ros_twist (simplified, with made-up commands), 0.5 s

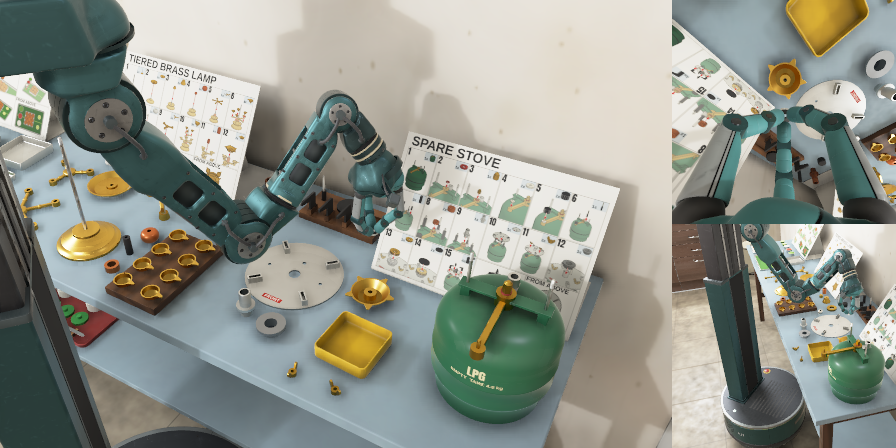R 509 41 183, 1 0 -100, -83 56 0, 6, tips 0 -9 151, 11 6 152, -11 6 152. Base. Camera 113 -849 928, 27 75 -61, 94 -34 0

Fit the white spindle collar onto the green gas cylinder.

twist: {linear: {x: 0.000, y: -0.273, z: 0.048}, angular: {x: 0.01, y: 0.00, z: -0.35}}
gripper: {position: 0.000}
thumb: {thumb_x: 0.000, thumb_y: 0.000, thumb_z: 0.000}
index: {index_x: 0.000, index_y: 0.000, index_z: 0.000}
middle: {middle_x: 0.000, middle_y: 0.000, middle_z: 0.000}
cmd_vel: {linear: {x: 0.000, y: 0.000}, angular: {z: 0.000}}
